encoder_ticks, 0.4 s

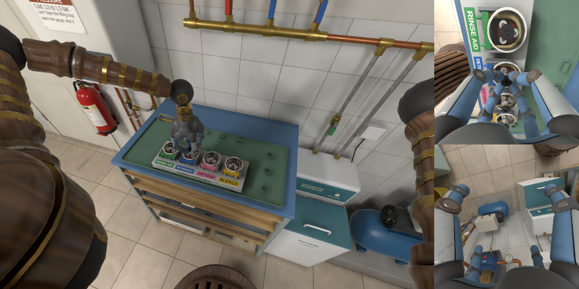R joints 1 96 83 95 -96 -96 -130, 516 -705 259, 0 0 -100, 84 54 0, 195, tips 0 -110 179, 109 0 179, 0 109 179, -109 0 179. L joints 60 107 -111 122 -86 64 105, 567 301 97, 0 0 -100, 69 72 0, 19, tips 0 19 180, 20 -1 179, -1 -20 180, -19 1 180. Torso joints 348. Base. Camera 112 25 710, 63 21 -75, 32 -95 0
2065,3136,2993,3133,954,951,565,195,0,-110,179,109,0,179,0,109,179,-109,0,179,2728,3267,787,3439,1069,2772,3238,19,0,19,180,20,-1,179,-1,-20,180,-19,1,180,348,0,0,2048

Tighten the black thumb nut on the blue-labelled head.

2065,3136,2993,3133,954,951,565,195,0,-110,179,109,0,179,0,109,179,-109,0,179,2731,3255,796,3439,1062,2786,2730,2,0,2,169,-8,0,163,0,7,162,8,0,162,347,0,0,2048
